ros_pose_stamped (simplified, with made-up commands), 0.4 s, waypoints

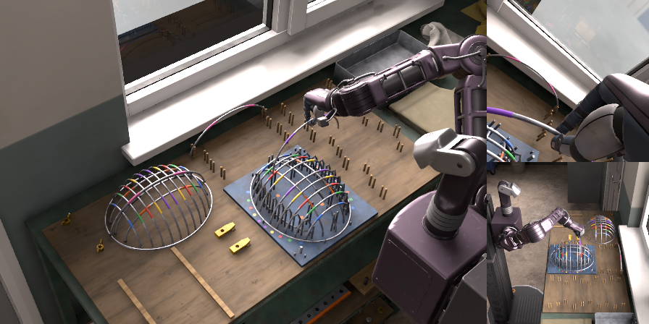R 484 -83 250, 18 -2 -98, 98 -11 18, 0, tips 13 31 104, 14 44 106, 6 37 55, -8 34 50, -18 34 46. Base. Camera -252 757 1269, 52 -45 -73, -63 -78 3
pose: {position: {x: 0.4836, y: -0.0829, z: 0.2500}, orientation: {x: 0.742, y: 0.664, z: 0.060, w: 0.065}}
gripper: {position: 0.0000}
thumb: {thumb_x: 0.0126, thumb_y: 0.0310, thumb_z: 0.1044}
index: {index_x: 0.0138, index_y: 0.0442, index_z: 0.1058}
middle: {middle_x: 0.0057, middle_y: 0.0369, middle_z: 0.0554}
ring: {ring_x: -0.0082, ring_y: 0.0345, ring_z: 0.0499}
little: {little_x: -0.0182, little_y: 0.0339, little_z: 0.0455}
base: {forward: 0.0000, left: 0.0000, turn_left: 0.000}

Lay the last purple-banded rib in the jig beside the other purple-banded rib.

pose: {position: {x: 0.4492, y: -0.0378, z: 0.1849}, orientation: {x: 0.742, y: 0.665, z: 0.058, w: 0.061}}
thumb: {thumb_x: 0.0127, thumb_y: 0.0376, thumb_z: 0.1026}
index: {index_x: 0.0147, index_y: 0.0372, index_z: 0.1039}
middle: {middle_x: 0.0056, middle_y: 0.0369, middle_z: 0.0553}
ring: {ring_x: -0.0082, ring_y: 0.0346, ring_z: 0.0497}
little: {little_x: -0.0181, little_y: 0.0339, little_z: 0.0455}
